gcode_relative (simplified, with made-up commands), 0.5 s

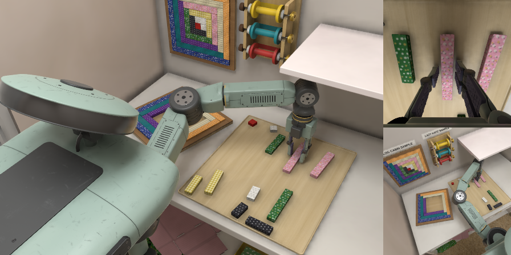R 763 -236 31, 0 0 -100, -2 -100 0, 35. Base. Camera -198 -526 939, 62 47 -63, 56 -82 -6

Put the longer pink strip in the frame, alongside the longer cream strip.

G91 G1 X0.5 Y-0.1 Z-0.3 A0.0 B0.0 C0.0 S12.7
